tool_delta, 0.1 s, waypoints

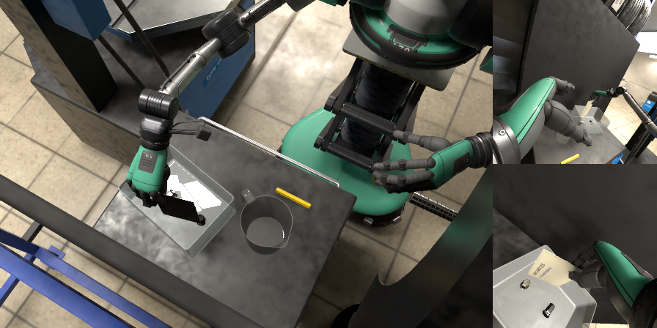R -212 901 307, 0 99 -15, -33 -14 -93, 0, tips 14 44 124, 21 53 125, 5 54 125, -12 42 118, -27 51 109. L 250 729 333, -84 39 37, 51 36 78, 96, tips 15 12 123, 21 -106 124, 4 -106 125, -13 -107 122, -28 -104 102. Camera 1826, -2 92 39, 100 3 0

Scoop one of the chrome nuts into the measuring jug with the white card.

R527525498521505477500t504537479i498476487m500486492r500503503l500501500 L500500500
